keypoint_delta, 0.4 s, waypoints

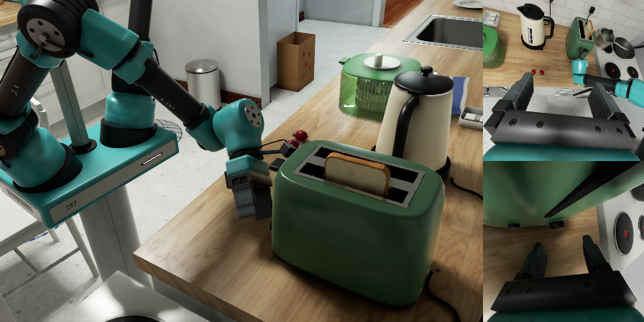R -4 545 652, 13 66 -74, -43 -63 -64, 62. L -94 161 1054, 57 53 -62, -67 -13 -73, 94. Camera 596, -3 55 84, 100 6 0

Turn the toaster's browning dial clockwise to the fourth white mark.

R514513487488483483511517517 L500500500
